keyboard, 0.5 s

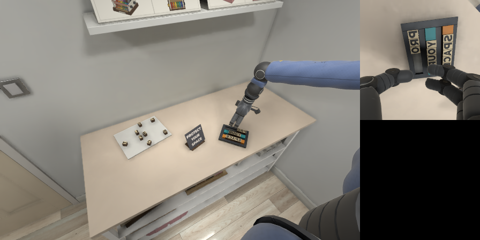R 339 725 709, -14 99 4, -55 -5 -83, 24, tips 0 -24 158, 15 23 160, -15 22 160. Camera 811, 0 70 71, 100 1 0

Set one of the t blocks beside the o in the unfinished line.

> a112 r35 w22 i1 e6 x1
